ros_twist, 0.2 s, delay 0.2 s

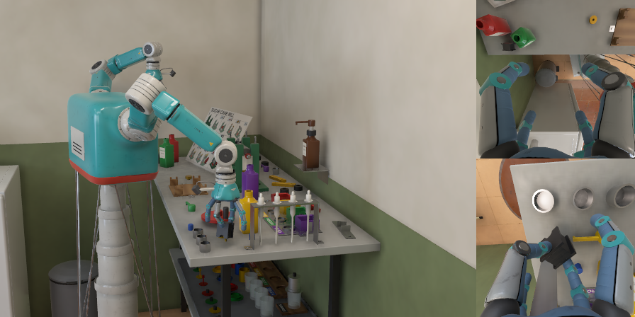R 142 -678 75, -1 0 -100, 89 45 0, 24, tips 0 -16 122, 66 0 123, 0 21 129, -66 0 123. L 308 348 345, 0 1 -100, 49 -87 -1, 94, tips 0 54 123, 54 0 123, 0 -54 123, -54 0 123. Base. Camera -662 -2252 646, 46 86 -21, 88 -47 0

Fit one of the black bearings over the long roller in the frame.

right_twist: {linear: {x: 0.003, y: -0.002, z: -0.002}, angular: {x: 0.00, y: 0.00, z: 0.00}}
right_gripper: {position: 0.009}
right_thumb: {thumb_x: 0.000, thumb_y: 0.000, thumb_z: 0.000}
right_index: {index_x: 0.000, index_y: 0.000, index_z: 0.000}
right_middle: {middle_x: 0.000, middle_y: 0.000, middle_z: 0.000}
right_ring: {ring_x: 0.000, ring_y: 0.000, ring_z: 0.000}
left_twist: {linear: {x: 0.000, y: 0.000, z: 0.000}, angular: {x: 0.00, y: 0.00, z: 0.00}}
left_gripper: {position: 0.094}
left_thumb: {thumb_x: 0.000, thumb_y: 0.000, thumb_z: 0.000}
left_index: {index_x: 0.000, index_y: 0.000, index_z: 0.000}
left_middle: {middle_x: 0.000, middle_y: 0.000, middle_z: 0.000}
left_ring: {ring_x: 0.000, ring_y: 0.000, ring_z: 0.000}
cmd_vel: {linear: {x: 0.000, y: 0.000}, angular: {z: 0.00}}
